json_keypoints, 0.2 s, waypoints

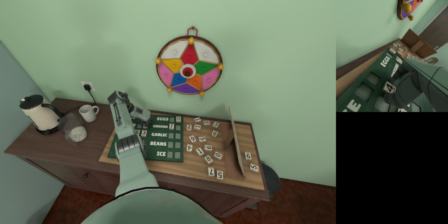R 710 -47 49, -1 0 -100, -34 -94 1, 20, tips 20 30 149, 20 84 150, 8 54 76, -13 52 68. Base. Head -16 49. Camera 105 -22 832, 63 -19 -75, -28 -96 0
{"arm": {"points": [711.5, -46.9, 168.8, 717.2, -28.3, 48.7, 703.3, -66.2, 48.9], "thumb": [20.0, 29.8, 148.8], "index": [20.4, 84.4, 150.3], "middle": [7.9, 54.0, 76.0], "ring": [-13.3, 51.6, 67.8]}, "base": [0.0, 0.0, 0.000], "head": [-0.286, 0.850]}

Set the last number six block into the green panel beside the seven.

{"arm": {"points": [710.3, -46.6, 168.8, 717.2, -27.8, 48.6, 702.9, -66.6, 48.9], "thumb": [20.1, 29.1, 148.8], "index": [20.4, 85.1, 150.3], "middle": [8.0, 54.0, 83.0], "ring": [-13.3, 49.8, 73.6]}, "base": [0.0, 0.0, 0.001]}
